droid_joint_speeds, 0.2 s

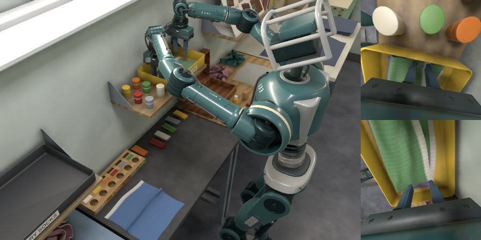R joints 113 16 -99 52 -71 102 -53, 576 -138 1207, 0 -1 -100, 100 -1 0, 40. L joints 108 6 -99 49 108 -97 -47, 574 52 1160, 0 0 -100, 100 -1 0, 23. Torso joints 457. Base. Camera -142 1046 1958, 40 -65 -65, -85 -52 0

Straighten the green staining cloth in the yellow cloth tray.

[0.00, 0.00, 0.00, 0.00, 0.00, 0.00, 0.00, 0.64, -0.02, -0.04, 0.00, -0.09, -0.01, -0.01, -0.05, 0.77, 0.000, 0.000, 0.000, 0.00]
